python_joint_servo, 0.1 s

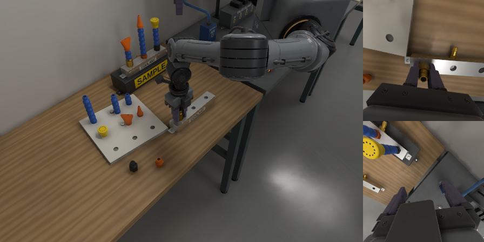R joints -19 137 39 126 -68 40 158, 381 -270 257, 0 0 -100, 0 -100 0, 94. L joints 117 35 -127 118 -61 11 -66, 425 187 52, 0 0 -100, -81 -59 0, 25. Torso joints 383. Base. Camera 489 891 804, -7 -67 -74, -99 11 -1
right.servo_j([-0.339, 2.399, 0.682, 2.192, -1.183, 0.706, 2.766])
right.gripper.move(0.094)
left.servo_j([2.050, 0.604, -2.222, 2.059, -1.073, 0.185, -1.144])
left.gripper.move(0.025)
torso.move(0.383)
base.move(0.000, 0.000, 0.000)

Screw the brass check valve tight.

right.servo_j([-0.341, 2.398, 0.682, 2.194, -1.181, 0.704, 2.769])
left.servo_j([2.046, 0.608, -2.219, 2.062, -1.078, 0.181, -1.617])
left.gripper.move(0.014)
